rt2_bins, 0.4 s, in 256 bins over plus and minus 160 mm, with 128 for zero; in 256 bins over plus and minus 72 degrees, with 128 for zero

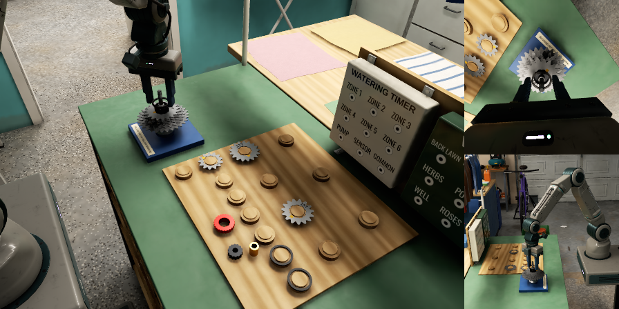R 460 244 979, 1 1 -100, -71 71 0, 43. Base. Camera 230 -464 1461, 39 63 -67, 86 -51 1

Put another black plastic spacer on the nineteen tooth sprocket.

0 128 127 122 128 128 128 177 128 128 128
